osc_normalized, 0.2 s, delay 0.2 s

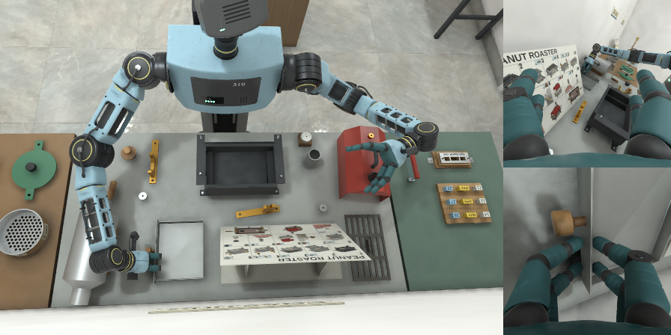R 577 -245 845, 0 40 -91, 0 91 40, 9, tips 19 -12 131, 19 13 131, -19 13 131, -19 -13 131. L 366 382 1156, 41 -91 -7, -85 -41 32, 112, tips 19 66 131, 19 -66 131, -19 -66 131, -19 66 131. Base. Camera 676 -14 2026, -34 9 -93, 5 100 8

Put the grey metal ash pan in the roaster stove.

[0.000, 0.000, 0.000, 0.000, 0.000, 0.000, 1.00, 0.000, 0.065, -0.034, 0.000, -0.102, -0.056, 0.000, -0.102, -0.056, 0.000, 0.099, -0.050, 0.000, 0.000, 0.000, 0.000, 0.000, 0.000, -1.00, 0.000, 0.000, 0.000, 0.000, 0.000, 0.000, 0.000, 0.000, 0.000, 0.000, 0.000, 0.000, 0.000, 0.000, 0.000]
